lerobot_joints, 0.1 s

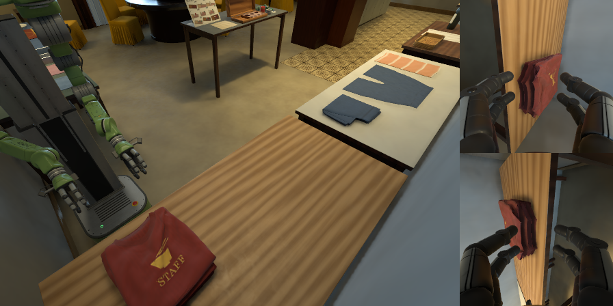R joints -26 -28 25 88 -31 -39 -121, 523 -86 912, 87 1 -50, -50 -1 -87, 54, tips 19 -35 147, 18 35 146, -18 35 147, -18 -36 147. L joints -6 -32 41 81 -3 -35 -157, 579 170 962, 87 1 -49, 49 1 87, 70, tips 19 43 146, 18 -43 147, -18 -43 147, -18 43 146. Torso joints 836. Base. Camera 1301 15 1694, -50 49 -71, 71 71 -2
{"right_j1.pos": -25.7, "right_j2.pos": -27.7, "right_j3.pos": 24.6, "right_j4.pos": 87.7, "right_j5.pos": -30.5, "right_j6.pos": -39.3, "right_j7.pos": -121.3, "right_grip.pos": 43, "right_thumb_x.pos": 18.6, "right_thumb_y.pos": -35.2, "right_thumb_z.pos": 146.7, "right_index_x.pos": 18.4, "right_index_y.pos": 35.0, "right_index_z.pos": 146.5, "right_middle_x.pos": -18.4, "right_middle_y.pos": 34.7, "right_middle_z.pos": 147.0, "right_ring_x.pos": -18.4, "right_ring_y.pos": -35.6, "right_ring_z.pos": 146.9, "left_j1.pos": -6.3, "left_j2.pos": -31.8, "left_j3.pos": 41.3, "left_j4.pos": 80.9, "left_j5.pos": -3.3, "left_j6.pos": -35.1, "left_j7.pos": -156.7, "left_grip.pos": 55, "left_thumb_x.pos": 18.7, "left_thumb_y.pos": 43.2, "left_thumb_z.pos": 146.3, "left_index_x.pos": 18.4, "left_index_y.pos": -42.7, "left_index_z.pos": 146.6, "left_middle_x.pos": -18.4, "left_middle_y.pos": -43.1, "left_middle_z.pos": 146.7, "left_ring_x.pos": -18.4, "left_ring_y.pos": 42.8, "left_ring_z.pos": 146.4, "t1.pos": 835.7, "forward.pos": 0.0, "left.pos": 0.0, "turn_left.pos": 0.0}

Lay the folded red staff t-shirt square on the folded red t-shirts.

{"right_j1.pos": -26.0, "right_j2.pos": -28.3, "right_j3.pos": 24.6, "right_j4.pos": 88.3, "right_j5.pos": -30.9, "right_j6.pos": -39.5, "right_j7.pos": -120.8, "right_grip.pos": 43, "right_thumb_x.pos": 18.6, "right_thumb_y.pos": -34.7, "right_thumb_z.pos": 146.7, "right_index_x.pos": 18.4, "right_index_y.pos": 34.8, "right_index_z.pos": 146.5, "right_middle_x.pos": -18.4, "right_middle_y.pos": 34.4, "right_middle_z.pos": 147.0, "right_ring_x.pos": -18.4, "right_ring_y.pos": -36.0, "right_ring_z.pos": 147.0, "left_j1.pos": -6.4, "left_j2.pos": -32.5, "left_j3.pos": 41.4, "left_j4.pos": 81.6, "left_j5.pos": -3.5, "left_j6.pos": -35.1, "left_j7.pos": -156.5, "left_grip.pos": 56, "left_thumb_x.pos": 18.7, "left_thumb_y.pos": 42.6, "left_thumb_z.pos": 146.3, "left_index_x.pos": 18.4, "left_index_y.pos": -42.7, "left_index_z.pos": 146.6, "left_middle_x.pos": -18.4, "left_middle_y.pos": -42.6, "left_middle_z.pos": 146.0, "left_ring_x.pos": -18.4, "left_ring_y.pos": 42.7, "left_ring_z.pos": 146.5, "t1.pos": 835.7, "forward.pos": 0.6, "left.pos": 0.0, "turn_left.pos": 0.0}
